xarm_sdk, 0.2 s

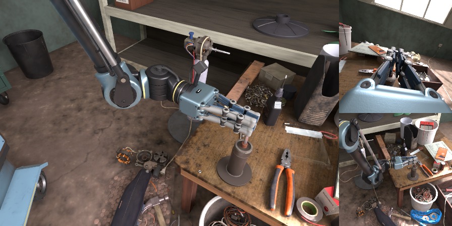R 48 -898 190, -76 -65 0, -65 76 0, 9. Camera -251 -660 530, 72 -15 -68, -20 -98 0
arm.set_servo_cartesian([47.9, -898.0, 189.8, -107.8, -89.8, 148.6])
arm.set_gripper_position(61)

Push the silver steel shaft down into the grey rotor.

arm.set_servo_cartesian([48.0, -898.8, 185.8, -122.8, -89.7, 163.5])
arm.set_gripper_position(0)
